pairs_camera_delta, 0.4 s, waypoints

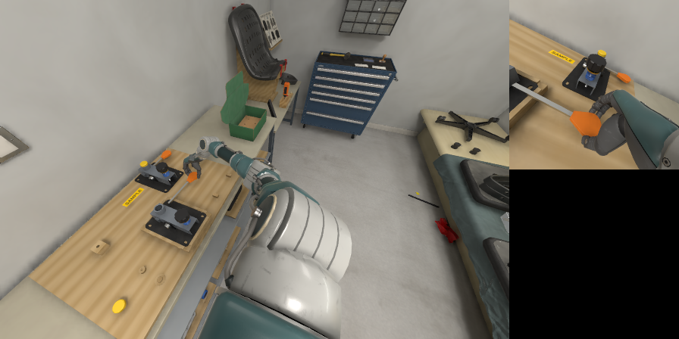R -314 25 871, -9 81 58, -92 -29 27, 40, tips 15 16 124, 23 72 126, 5 70 125, -10 43 56, -22 42 51. Base. Head -68 49. Camera 750, 0 -66 -75

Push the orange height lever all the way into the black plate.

position x=+1 y=+0 z=+0 rotation rx=+0.6 ry=-1.6 rz=-0.8 grip=-15 thumb thumb_x=+1 thumb_y=+36 thumb_z=-11 index index_x=-2 index_y=-20 index_z=-6 middle middle_x=+0 middle_y=-17 middle_z=-6 ring ring_x=+0 ring_y=+0 ring_z=+0 little little_x=+1 little_y=-1 little_z=+1 | base forward=+0 left=+0 turn_left=+0.0
